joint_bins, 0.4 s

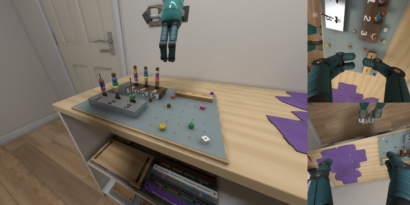R joints 134 73 -66 108 128 -110 -16, 371 -172 387, 0 0 -100, 0 100 0, 126, tips 0 -75 146, 12 74 147, -12 74 147. L joints 93 65 -59 100 -84 98 75, 496 205 146, -6 -3 -100, 95 31 -7, 15, tips 0 17 130, 12 -15 131, -12 -16 131. Torso joints 429. Base. Head 34 29. Camera 178 51 190, 73 49 -48, 56 -83 0

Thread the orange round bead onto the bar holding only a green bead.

128 128 128 128 128 128 128 255 128 128 128 128 128 128 128 128 128 111 107 115 105 104 104 163 30 128 128 128 128 128 128 128 128 128 128 128 128 128 128 128
